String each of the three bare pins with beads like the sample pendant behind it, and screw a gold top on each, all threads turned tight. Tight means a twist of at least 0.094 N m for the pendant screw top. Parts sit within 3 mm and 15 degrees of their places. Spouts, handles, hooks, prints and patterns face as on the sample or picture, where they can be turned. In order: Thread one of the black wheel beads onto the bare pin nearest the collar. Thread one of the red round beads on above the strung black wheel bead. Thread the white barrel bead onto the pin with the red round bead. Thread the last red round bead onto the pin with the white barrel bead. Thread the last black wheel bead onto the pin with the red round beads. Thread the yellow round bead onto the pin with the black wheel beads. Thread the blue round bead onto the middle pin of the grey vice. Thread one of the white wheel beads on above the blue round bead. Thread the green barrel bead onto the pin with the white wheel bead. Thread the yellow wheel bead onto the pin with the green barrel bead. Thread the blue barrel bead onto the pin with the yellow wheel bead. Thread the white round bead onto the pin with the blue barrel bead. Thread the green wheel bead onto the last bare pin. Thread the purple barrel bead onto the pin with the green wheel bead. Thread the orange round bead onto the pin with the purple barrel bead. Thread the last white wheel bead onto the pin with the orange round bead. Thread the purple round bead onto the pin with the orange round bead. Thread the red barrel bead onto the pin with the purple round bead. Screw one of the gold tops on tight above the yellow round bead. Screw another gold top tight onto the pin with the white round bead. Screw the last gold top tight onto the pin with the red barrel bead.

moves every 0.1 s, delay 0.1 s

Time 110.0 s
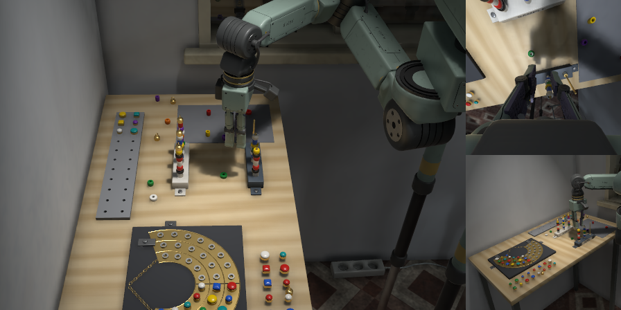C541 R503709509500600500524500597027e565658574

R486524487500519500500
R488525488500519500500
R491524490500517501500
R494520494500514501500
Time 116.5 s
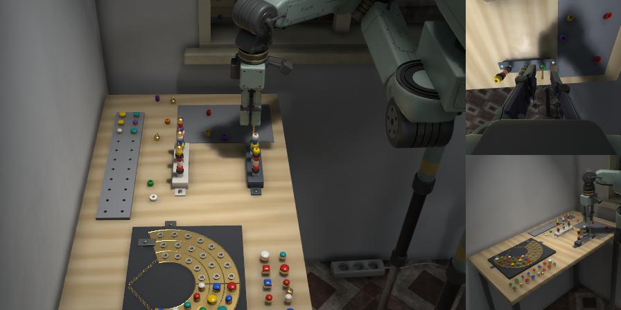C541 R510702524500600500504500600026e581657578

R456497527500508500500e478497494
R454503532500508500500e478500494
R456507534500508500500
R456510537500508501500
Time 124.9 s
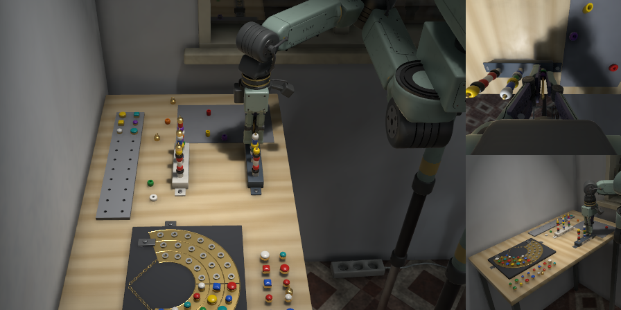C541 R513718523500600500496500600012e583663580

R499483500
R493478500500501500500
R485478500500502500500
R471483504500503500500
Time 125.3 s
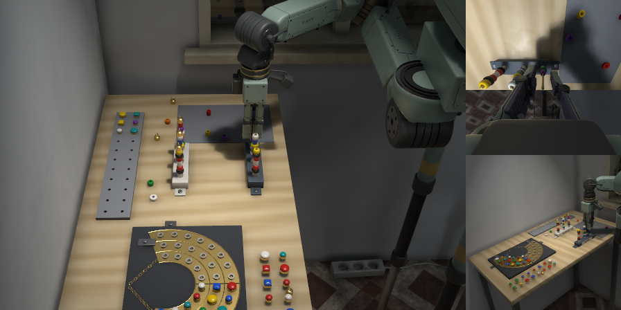C541 R512711523500600500497500600026e582661579

R459490509500503500500
R451499517500504500500
R450506522501504500500
R450511528501504501500
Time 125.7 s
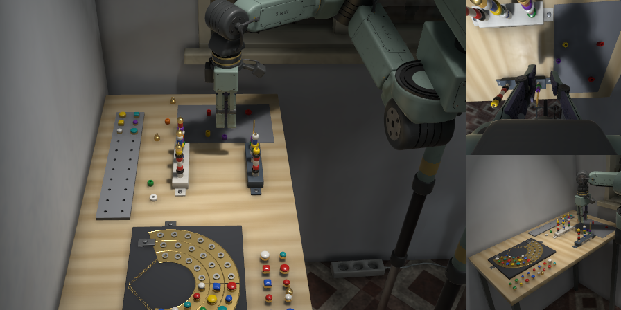C541 R494708528501600500502500600026e571659576

R452514530500504501500
R453516533500505501500
R455517534501504501500
R457519534501504501500
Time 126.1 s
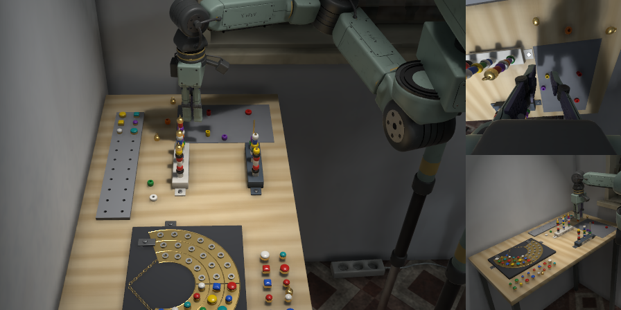C541 R475714540501600499508500600026e560663573

R462520531501504501500
R470520524501503501500
R480518516501502501500
R491513508
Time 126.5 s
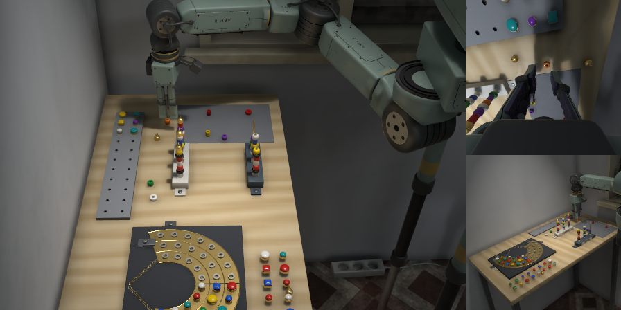C541 R461721551501600500513500599026e549667569

R497507504
hold
hold
hold
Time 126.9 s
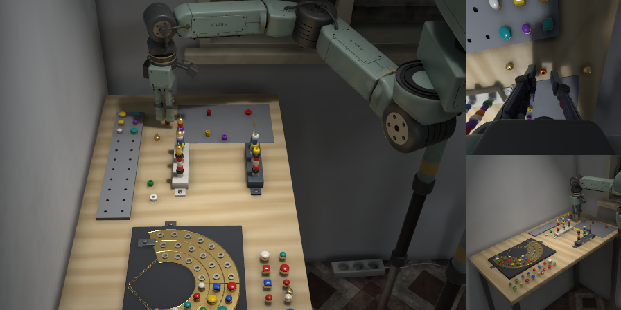C541 R459724552500600500513500599026e548669568

R500506500
R500511500500501501500
R500514500
R500511500
R500507500
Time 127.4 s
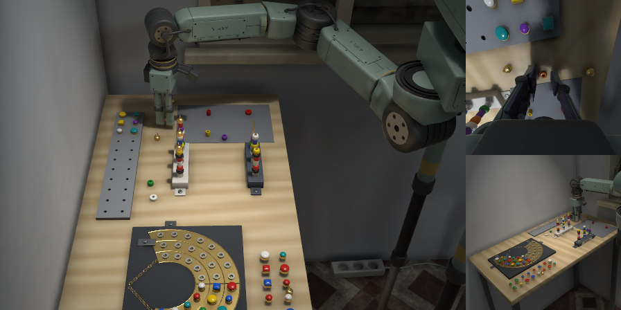C541 R459727552500600500514500599026e548671569

R500504500
hold
hold
R500500500500500500473
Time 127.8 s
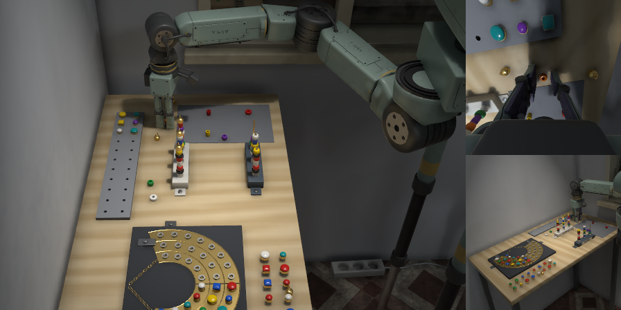C541 R459730552500600500514500599026e548672569

hold
hold
hold
hold
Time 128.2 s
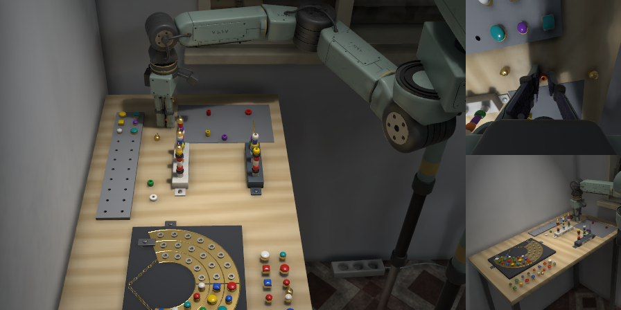C541 R459730552499600500514500599013e548672569

hold
hold
hold
hold
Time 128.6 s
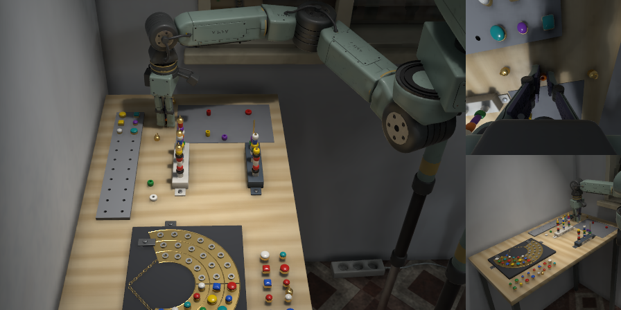C541 R459730552500600500514500599012e548672569

hold
R504493498500499500500
R510486495
R521478489500498500500
R532474483500497500500
R539472479500496499500
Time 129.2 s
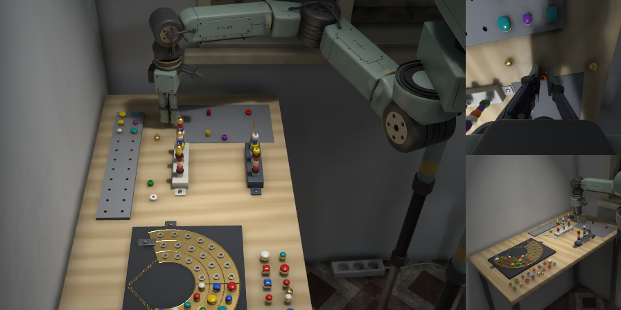C541 R463725550499600500513500599012e552669571

R541472478499496499500
R541473477499496499500
R540473477499496499500e526482505
R540473477500496499500
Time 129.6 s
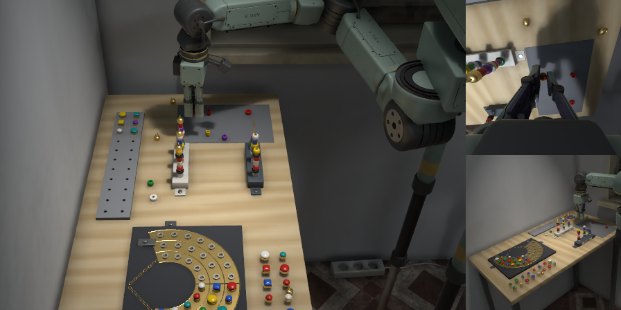C541 R480713541499600501507500600012e564663575

R541472476500496499500
R542473476499496499500
R541476476499496499500
R539484478499496499500
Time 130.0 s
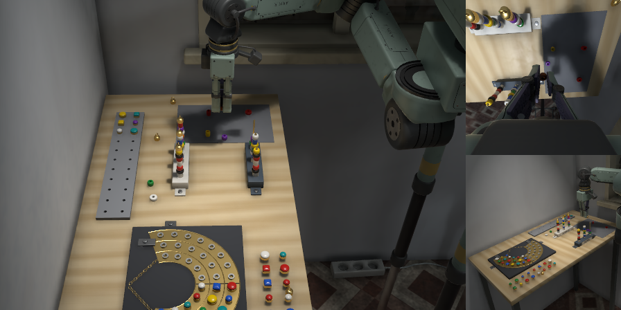C541 R497702532499600501501499600012e574656576

R535494480499497499500
R527503485499497499500
R517507491
R508507495
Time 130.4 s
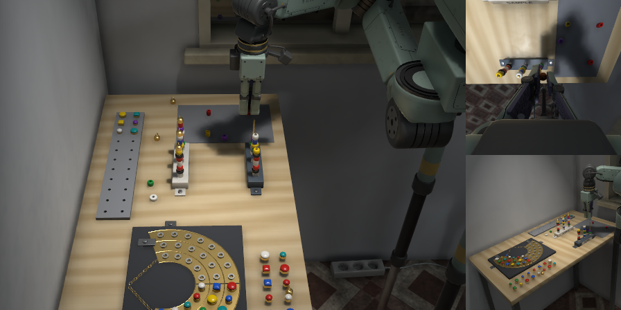C541 R511698524499600500497500600012e582655577

R503505498
hold
hold
hold
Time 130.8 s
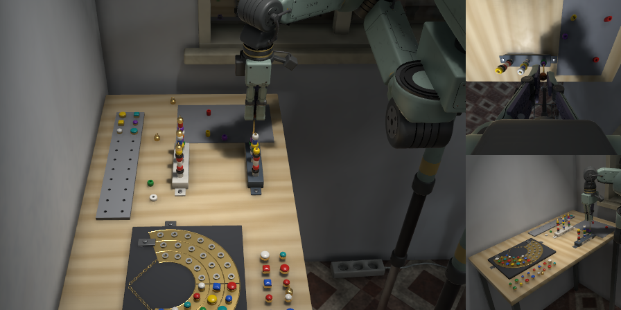C541 R513701523500600500496500600012e583656578

R501503500e501498499
R501507501
R501509501
R500511501
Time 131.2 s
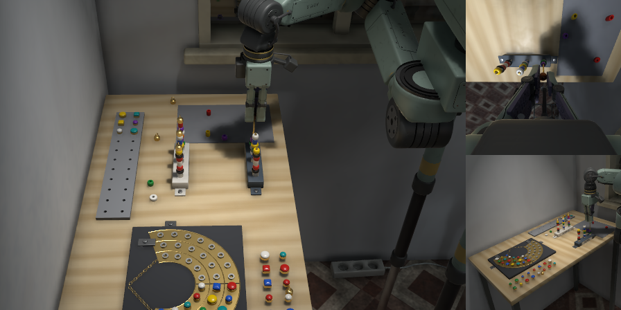C541 R513702523500600500496500600012e584655578

R500521500
R500530499
R500528500
R500520500
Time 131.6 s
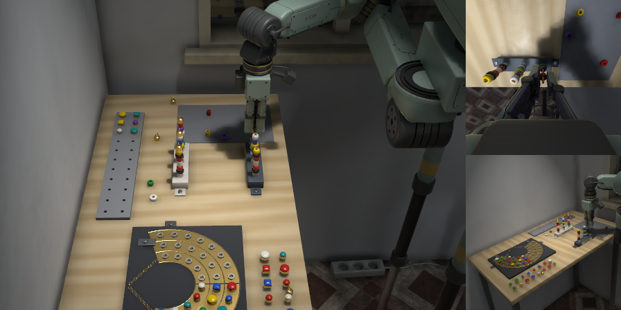C541 R513712523500600500496500600012e584660579

R500509500
hold
R500500500
hold
R500500500500500499515
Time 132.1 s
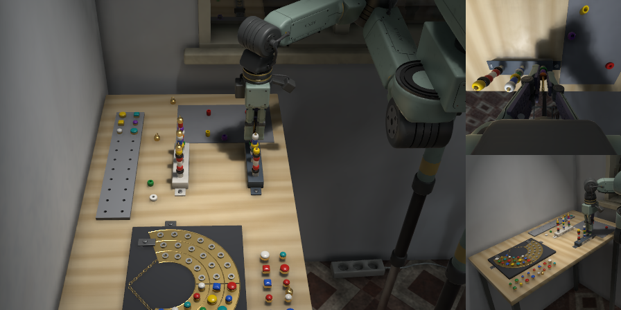C541 R513715523499600500496500600012e584662580

hold
R500497500
R500490500
R499481500
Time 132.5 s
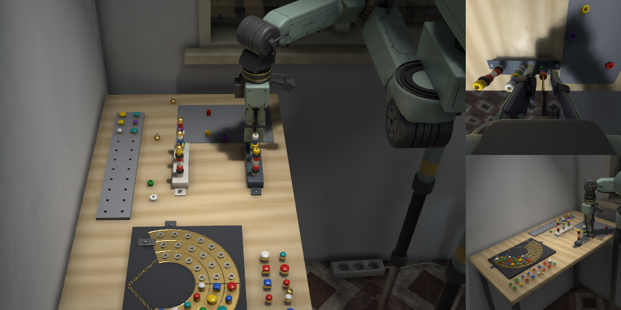C541 R513714523500600500496500600027e583662580

R494472499e497483495
R487466496
R474466490
R461470483
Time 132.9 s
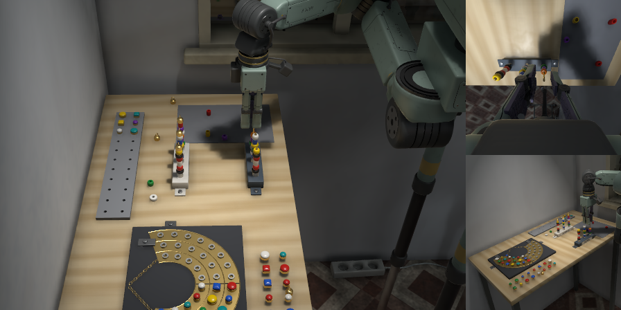C541 R510703522500600500496500600027e581656578

R453477477
R452483472
R453490469501501501500
R452494467
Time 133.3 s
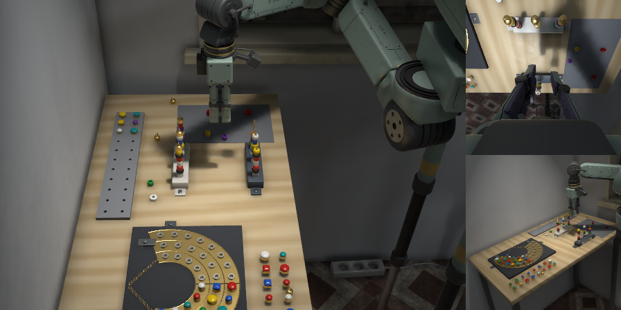C541 R491693512501600500496500600027e562650570

R452500465e454493467
R454505464
R456512463
R459520464
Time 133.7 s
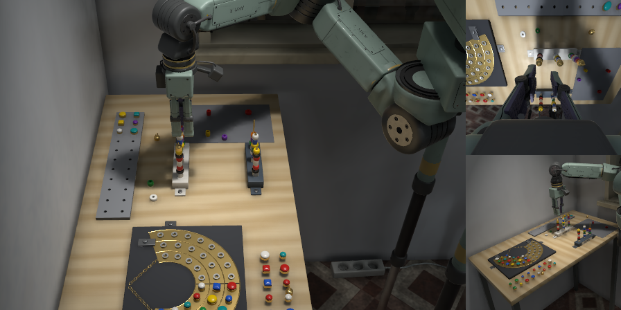C541 R472693497501600501497499600027e543647556

R466531469
R474540474
R483549482499501501500
R490553490
